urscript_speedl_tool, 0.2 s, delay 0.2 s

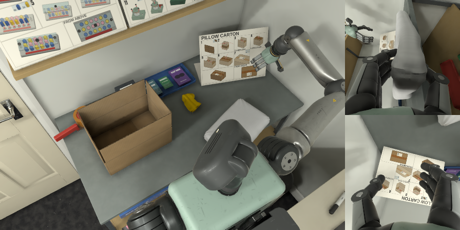R 473 996 998, -4 90 44, -88 17 -44, 80, tips 0 -50 145, 23 48 147, 0 48 147, -23 48 147. L 313 1215 615, 40 9 91, -4 100 -8, 30, tips 0 33 144, 23 -16 146, 0 -15 146, -23 -16 146. Camera 1258, 0 83 56, 100 -1 0

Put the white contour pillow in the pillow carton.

speedl(in_tool([0.000, 0.000, 0.000, 0.00, 0.00, 0.00]), a=5) # right
rq_move(94) # right
set_thumb([0.000, 0.000, 0.000]) # right
set_index([0.000, 0.000, 0.000]) # right
set_middle([0.000, 0.000, 0.000]) # right
set_ring([0.000, 0.000, 0.000]) # right
speedl(in_tool([-0.017, -0.123, -0.001, 0.00, 0.00, 0.00]), a=5) # left
rq_move(229) # left
set_thumb([0.000, -0.007, -0.001]) # left
set_index([0.000, 0.005, -0.001]) # left
set_middle([0.000, 0.000, 0.000]) # left
set_ring([0.000, 0.000, 0.000]) # left
